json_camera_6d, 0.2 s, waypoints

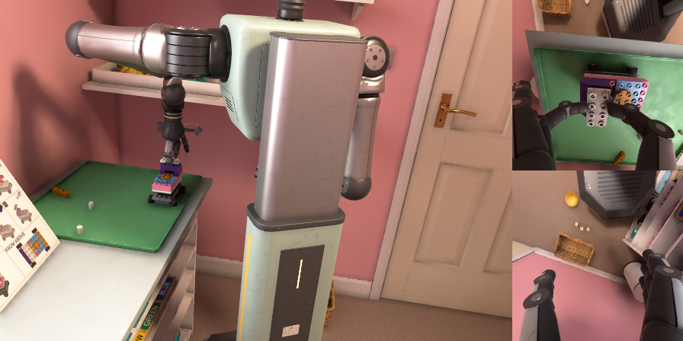R 81 16 1569, -9 92 39, -94 6 -34, 126, tips 0 -75 145, 23 74 147, 0 74 147, -23 74 147. L -283 -34 1501, -8 91 40, -13 39 -91, 24, tips 0 22 129, 23 -96 134, 0 -20 130, -23 -96 134. Base. Camera 716, 9 -92 -39
{"right": {"position": [0.081, 0.016, 1.569], "rotation": [0.333, 0.397, -0.855, -0.939, 0.055, -0.340], "gripper": 0.126, "thumb": [0.000, -0.075, 0.145], "index": [0.023, 0.074, 0.147], "middle": [0.000, 0.074, 0.147], "ring": [-0.023, 0.074, 0.147]}, "left": {"position": [-0.283, -0.034, 1.501], "rotation": [0.988, 0.126, -0.085, -0.129, 0.392, -0.911], "gripper": 0.024, "thumb": [0.000, 0.022, 0.129], "index": [0.023, -0.096, 0.134], "middle": [0.000, -0.020, 0.130], "ring": [-0.023, -0.096, 0.134]}, "base": [0.000, 0.000, 0.000]}

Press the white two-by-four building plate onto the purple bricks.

{"right": {"position": [0.081, 0.016, 1.569], "rotation": [0.333, 0.398, -0.855, -0.939, 0.055, -0.340], "gripper": 0.126, "thumb": [0.000, -0.075, 0.145], "index": [0.023, 0.074, 0.147], "middle": [0.000, 0.074, 0.147], "ring": [-0.023, 0.074, 0.147]}, "left": {"position": [-0.283, -0.031, 1.502], "rotation": [0.988, 0.128, -0.083, -0.127, 0.384, -0.915], "gripper": 0.009, "thumb": [0.000, 0.018, 0.127], "index": [0.023, -0.095, 0.135], "middle": [0.000, -0.015, 0.128], "ring": [-0.023, -0.095, 0.135]}, "base": [0.000, 0.000, 0.000]}
